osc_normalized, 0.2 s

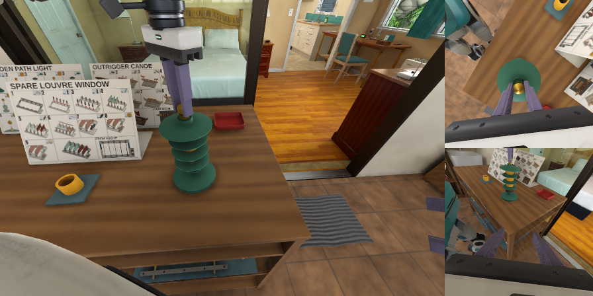R 383 -257 200, 28 76 -59, 94 -34 0, 77. L 455 259 270, 0 0 -100, 36 93 0, 29. Base. Head 21 42. Camera 148 31 466, 69 27 -67, 37 -93 0

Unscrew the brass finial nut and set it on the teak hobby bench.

[0.000, 0.000, 0.000, 0.000, 0.000, 0.000, -0.21, 0.004, 0.000, 0.000, -0.002, -0.002, 0.683, 0.71, 0.000, 0.000, 0.000, 0.000, 0.000]
